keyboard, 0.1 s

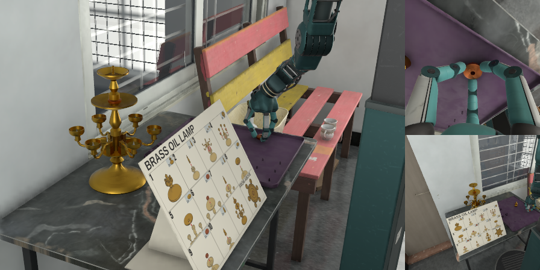R 219 696 1618, 0 100 0, 92 0 -39, 30, tips 0 -23 151, 21 12 151, -20 11 151. Base. Camera 718, 1 40 92, 100 -3 0

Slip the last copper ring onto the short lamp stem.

> a9 r11 s5 q3 x15
